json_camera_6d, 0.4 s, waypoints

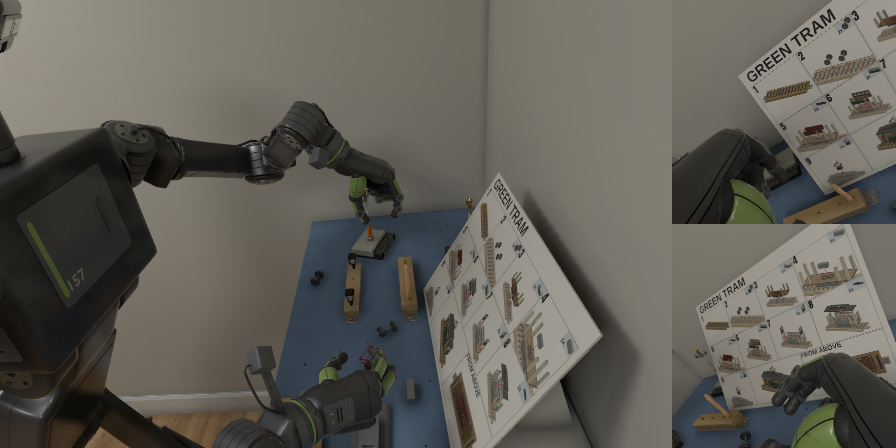R 33 199 669, 14 -17 97, 99 -8 -15, 30, tips 15 24 124, 24 69 125, 6 69 126, -10 40 66, -21 39 59. L 83 -18 855, 20 85 49, -98 21 3, 25, tips 15 -19 125, 15 -74 125, 6 -44 74, -9 -40 66, -21 -39 59. Base. Camera 635, -14 -86 -49
{"right": {"position": [0.033, 0.199, 0.669], "rotation": [-0.100, -0.982, -0.161, 0.985, -0.075, -0.154], "gripper": 0.030, "thumb": [0.015, 0.024, 0.124], "index": [0.024, 0.069, 0.125], "middle": [0.006, 0.069, 0.126], "ring": [-0.010, 0.040, 0.066], "little": [-0.021, 0.039, 0.059]}, "left": {"position": [0.083, -0.018, 0.855], "rotation": [0.077, 0.487, -0.870, -0.977, 0.209, 0.031], "gripper": 0.025, "thumb": [0.015, -0.019, 0.125], "index": [0.015, -0.074, 0.125], "middle": [0.006, -0.044, 0.074], "ring": [-0.009, -0.040, 0.066], "little": [-0.021, -0.039, 0.059]}, "base": [0.000, 0.000, 0.000]}

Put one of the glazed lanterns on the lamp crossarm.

{"right": {"position": [0.033, 0.199, 0.669], "rotation": [-0.100, -0.982, -0.161, 0.985, -0.075, -0.155], "gripper": 0.030, "thumb": [0.015, 0.024, 0.124], "index": [0.024, 0.069, 0.125], "middle": [0.006, 0.069, 0.126], "ring": [-0.010, 0.040, 0.065], "little": [-0.021, 0.039, 0.059]}, "left": {"position": [0.026, 0.117, 0.925], "rotation": [-0.067, 0.500, -0.863, -0.975, 0.152, 0.164], "gripper": 0.025, "thumb": [0.015, -0.019, 0.125], "index": [0.015, -0.075, 0.125], "middle": [0.006, -0.043, 0.074], "ring": [-0.009, -0.040, 0.066], "little": [-0.021, -0.039, 0.059]}, "base": [0.000, 0.000, 0.000]}
